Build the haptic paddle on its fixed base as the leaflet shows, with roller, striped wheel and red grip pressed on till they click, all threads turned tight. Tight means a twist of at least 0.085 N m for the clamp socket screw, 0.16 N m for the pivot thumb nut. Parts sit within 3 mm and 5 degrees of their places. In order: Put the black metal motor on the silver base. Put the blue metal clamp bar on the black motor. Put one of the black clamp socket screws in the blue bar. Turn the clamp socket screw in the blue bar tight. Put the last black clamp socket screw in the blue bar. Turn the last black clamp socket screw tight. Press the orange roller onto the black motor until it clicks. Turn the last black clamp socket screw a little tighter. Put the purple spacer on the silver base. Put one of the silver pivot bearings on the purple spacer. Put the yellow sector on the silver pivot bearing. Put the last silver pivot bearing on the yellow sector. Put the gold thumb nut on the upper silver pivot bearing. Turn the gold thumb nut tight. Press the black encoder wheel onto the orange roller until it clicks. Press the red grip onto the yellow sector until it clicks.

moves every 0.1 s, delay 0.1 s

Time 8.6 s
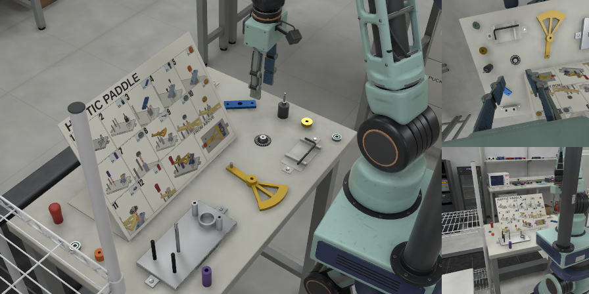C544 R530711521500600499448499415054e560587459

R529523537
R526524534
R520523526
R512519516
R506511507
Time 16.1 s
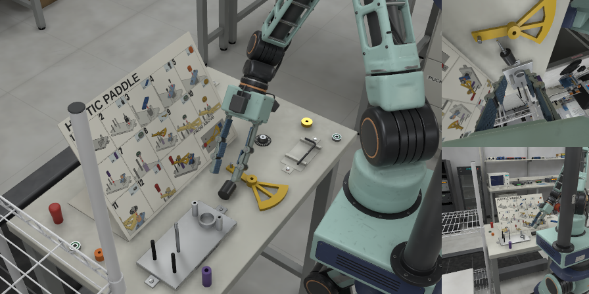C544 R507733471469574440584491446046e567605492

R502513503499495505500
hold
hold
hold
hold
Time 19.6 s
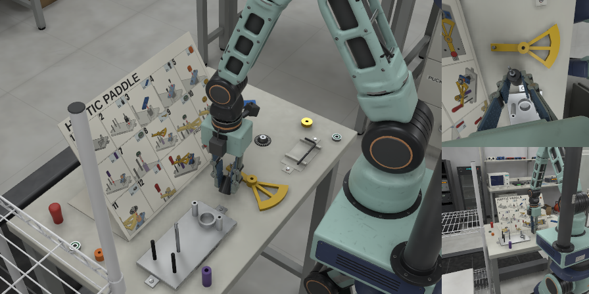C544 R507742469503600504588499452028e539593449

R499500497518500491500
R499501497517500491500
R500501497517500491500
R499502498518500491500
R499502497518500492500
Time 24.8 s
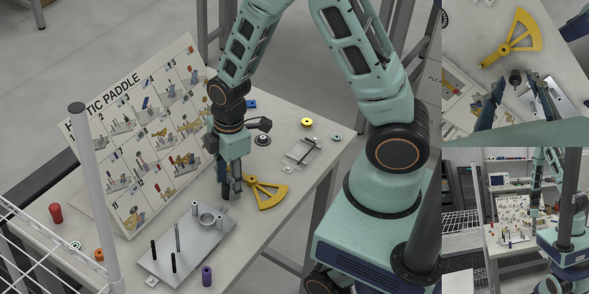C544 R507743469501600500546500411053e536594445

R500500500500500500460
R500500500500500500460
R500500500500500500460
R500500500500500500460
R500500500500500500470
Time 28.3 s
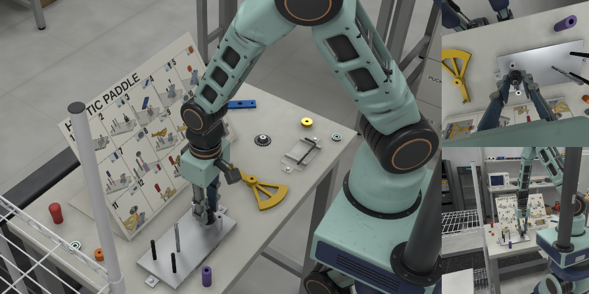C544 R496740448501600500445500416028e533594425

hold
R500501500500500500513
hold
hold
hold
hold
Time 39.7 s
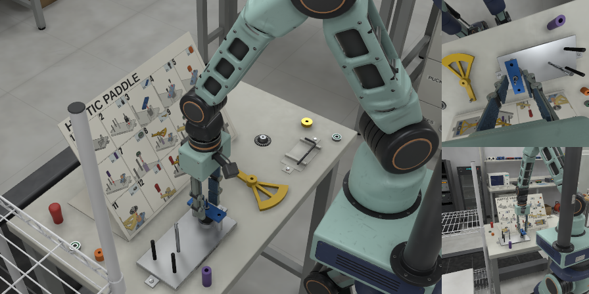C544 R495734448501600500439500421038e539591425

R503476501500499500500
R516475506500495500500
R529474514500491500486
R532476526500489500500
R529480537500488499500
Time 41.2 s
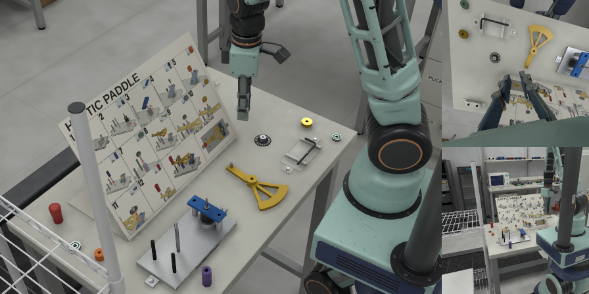C544 R517713503500600499488499401024e549587444

R492509551501488500500
R491510551501488500500
R489511551501488501500
R486513549501488501500
R483515548501488500500
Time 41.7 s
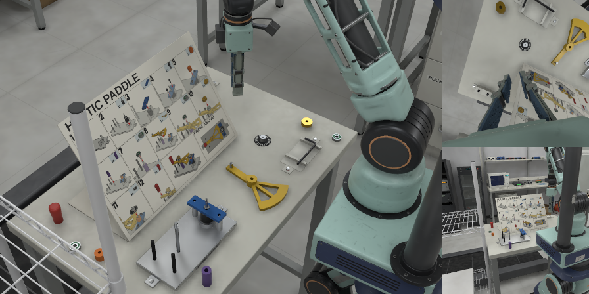C544 R513718532501600499510499401024e535599463

R480517546501488500500
R477520542501488501500e485535532
R473522539501489501500e485539530
R468526532501491501500e486541526
R467526523501494501500
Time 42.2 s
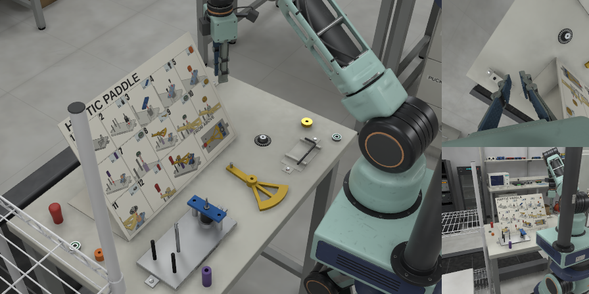C544 R502728556501600498533498406024e527619483

R470522513
R477516505
R486509500
hold
hold
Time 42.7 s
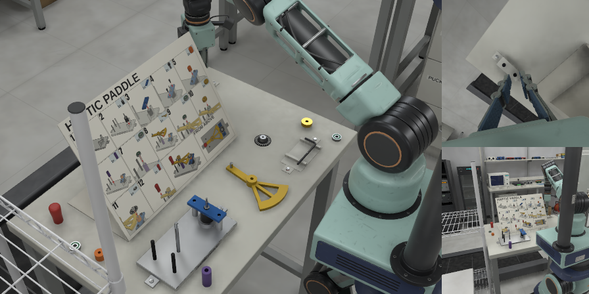C544 R489739563501600499538498407024e522635490

hold
R500507500501499500500
R500514500
R500514500
R500510501
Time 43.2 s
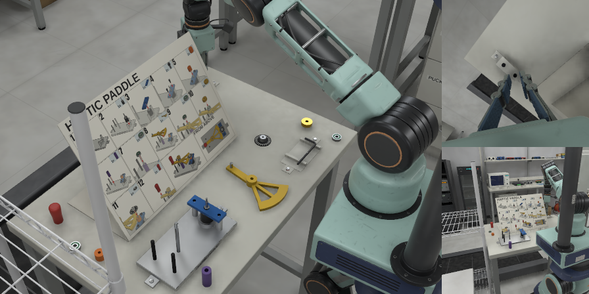C544 R489742563501600500539500408024e521636490

R500505501
hold
hold
R500500500500500501476
hold
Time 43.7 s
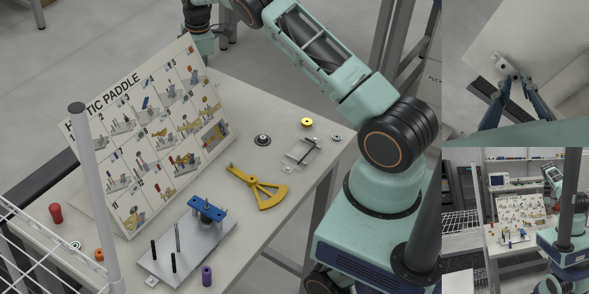C544 R489744563501600500539500408024e521637491

R500500500500500500500
hold
hold
hold
hold
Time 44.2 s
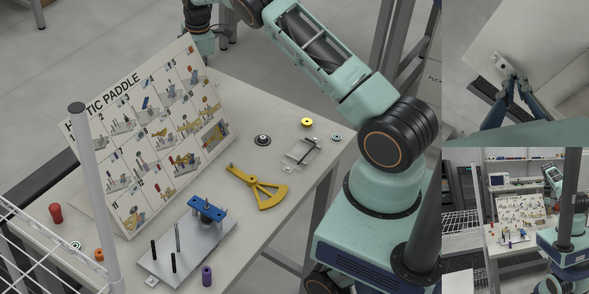C544 R489744563500600500538500408008e521637491

hold
R500488500
R502476499500499500500
R511468496500494500500
R521465493500488500500
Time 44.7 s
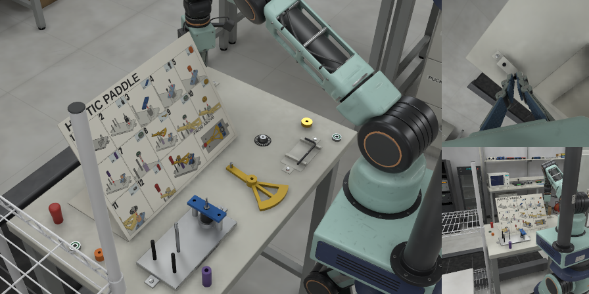C544 R489738563500600500540500408008e522634490

R531465485499481499500
R535469476499476499500e520457479
R531474466500474499500
R526477458500473499500
R519481453499473499500
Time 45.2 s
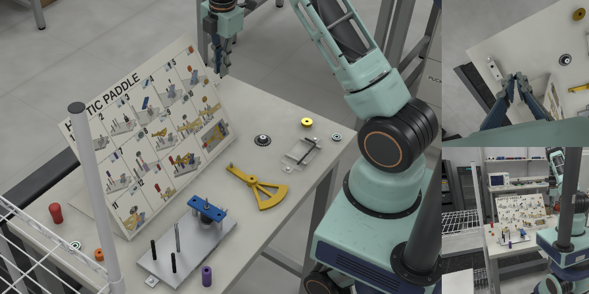C544 R505721550500600501573501432008e532611479

R513484450499473499500
R507488447499472499500
R504490446499473499500
R499494445499473499500
R496496445499472499500
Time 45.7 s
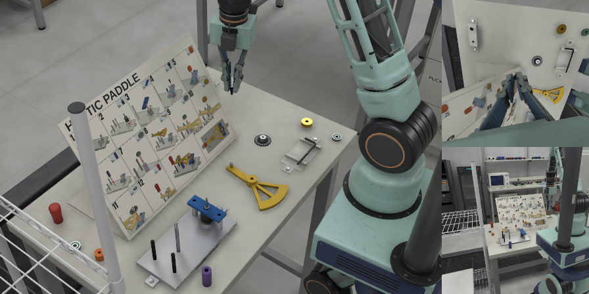C544 R510713522500600501597500477008e546593462

R492499446499472499500
R490502446499472499500
R488504447499473500500
R486506447499473500500
R484508448499473500500
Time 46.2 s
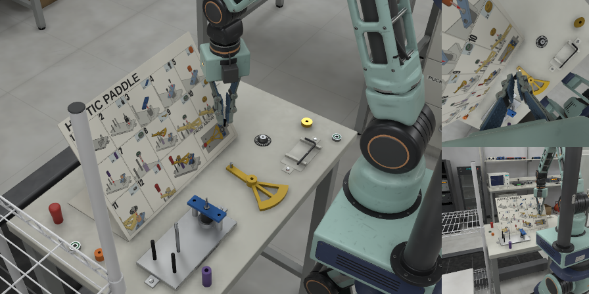C544 R505714492500600501595499530008e554586449

R483510448499473500500
R482512449499473500500e492501488
R481514450499473500500
R480518454499475500500
R481521458499477500500
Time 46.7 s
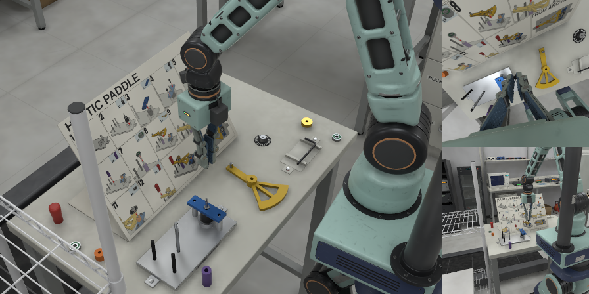C544 R494720465501600500568499573008e551586443

R485522468499483501500
R491520481500490501500
R497512492
hold
hold
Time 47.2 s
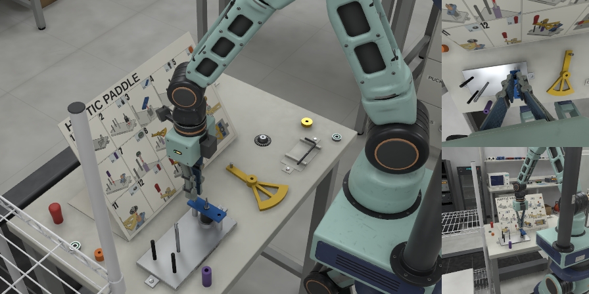C544 R489730452501600500550499587008e541590442

R500499501500500500500
R500501501
R500505501
R500508500
R500506500
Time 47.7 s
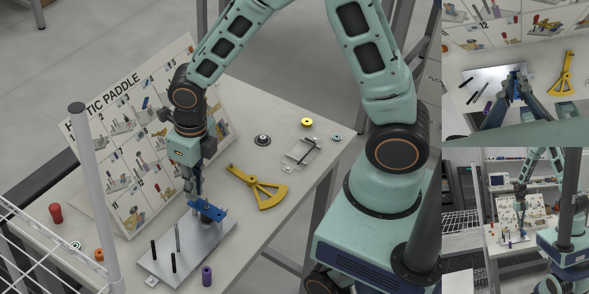C544 R489731453501600500550499587008e541591442

hold
hold
hold
R500502500
R500503500500504500500
R500502500500524500500
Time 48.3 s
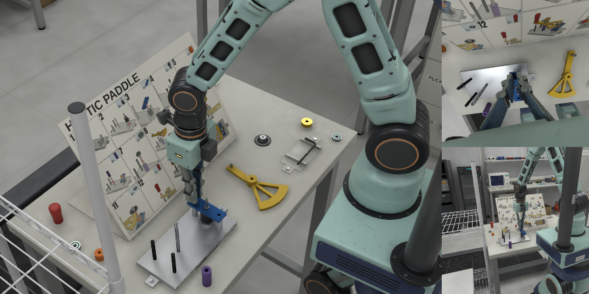C544 R489733453501600500551499586008e539591442

R500502500500546500500
R500502500500556500500e495501484
R500502500500558500500
R500502500500559500500
R500502500500559500500
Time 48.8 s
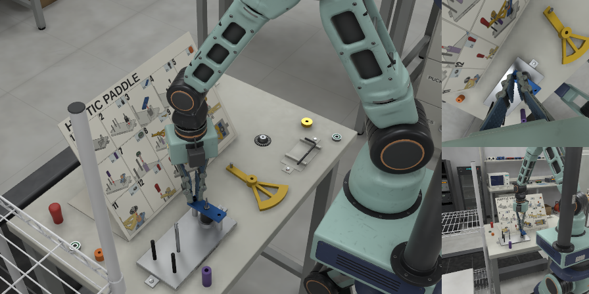C544 R489733453501600500599499515008e538592437

R500502500500558500500
R500502500500558500500e495503482
R500502500500558500500
R500502500500558500500
R500502500500559500500
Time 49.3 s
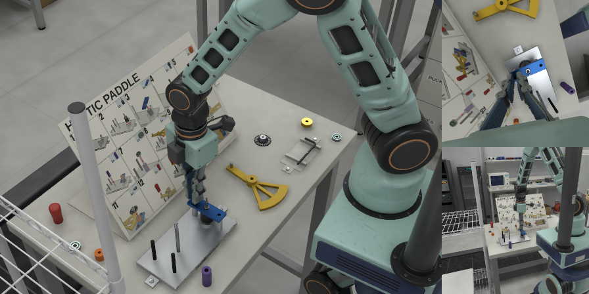C544 R489733453501600500558499419008e536593429

R500501500501558500500
R500501500501558500500e494506479
R500501501500558500500
R500501501500559500500
R500501501501559500500e494509477
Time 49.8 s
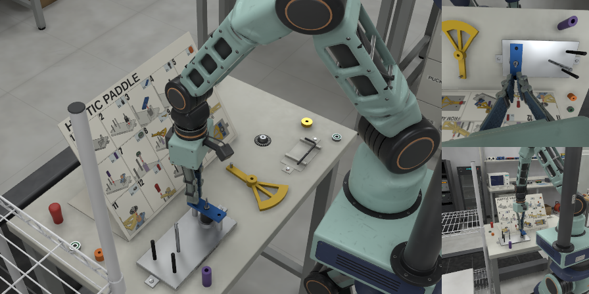C544 R489733453501600500455500411008e533595420

R500501501501559500500
R500501501501559500500e493511475
R500501501500559500500
R500501501501558500500
R500501501501558500500e493516474
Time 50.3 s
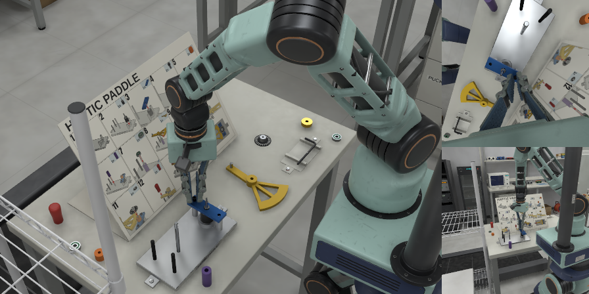C544 R489733452501600499400501501008e530600408

R501501501501558500500
R501501501501558500500
R501501501501558500500e493520475
R501501501501558500500
R501501501501555500500
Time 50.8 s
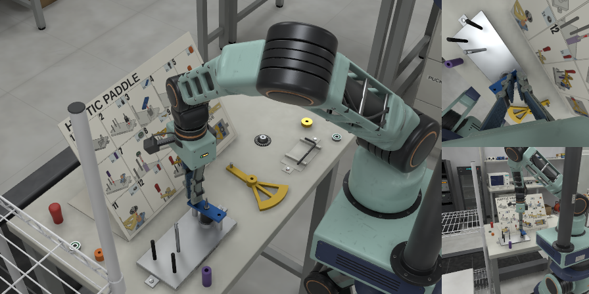C544 R488733453500600500454500589008e526608395

R501501501500534500500
hold
hold
hold
R501501501501500500510
R501501501501500500508
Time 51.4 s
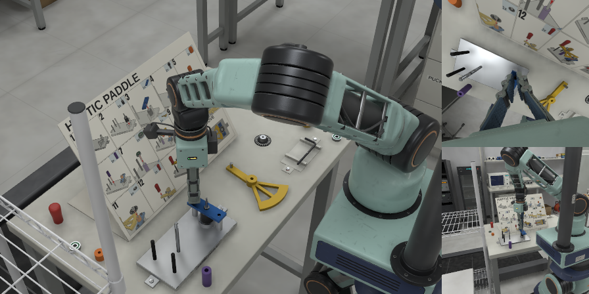C544 R488733453500600500493500600008e525613390

hold
hold
R500500499500487499500e500499502
R500500499500464499500
R500500500499449500500e505484518
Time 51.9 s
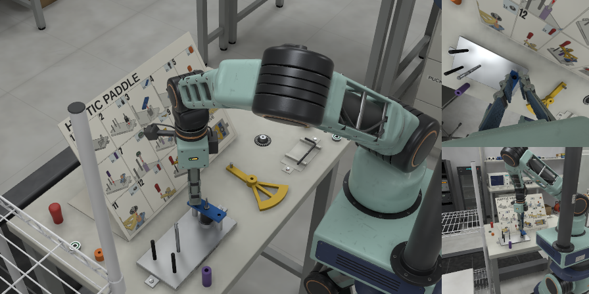C544 R489733453501600501486500599016e525613390

R500499501499443500500
R500499500500442500500
R499499500500442500500
R500499500500442500500e506485522
R500499500500442500500
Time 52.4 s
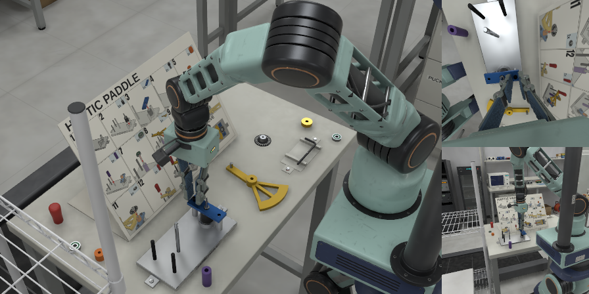C544 R489733453501600500408501538016e529603402

R500500500500442500500
R500500500500443500500
R500499500500444499500e505491519
R500499500500444499500
R499500500500442500500
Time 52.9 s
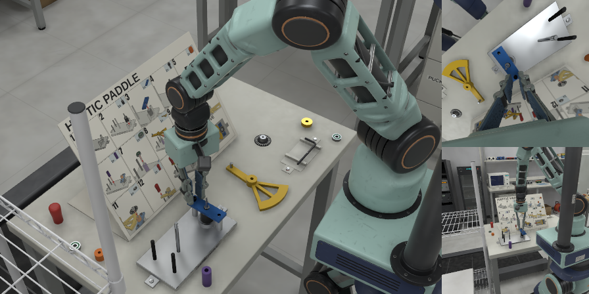C544 R489733453501600500423501436016e532597414

R500500500500442500500e505494519
R500500500500443500500
R500500500500442499500
R500500500500442499500
R500500500500444500500e503497514
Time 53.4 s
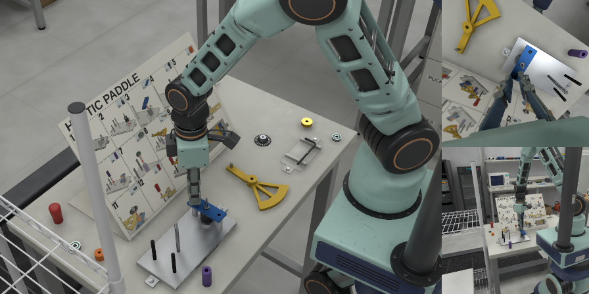C544 R489733453501600500523500403016e535593425

R500500500499444500500
R501500500500443500500
R500500500500443500500
R500500499500443500500
R500500500500444500500e502499512
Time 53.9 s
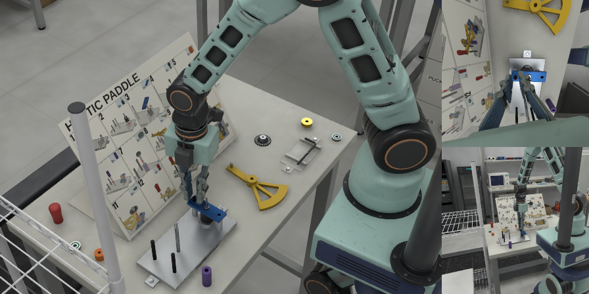C544 R489733453501600500597499475016e537592433

R500501500500443500500
R500501500500456500483
R500500500500478500500
hold
hold
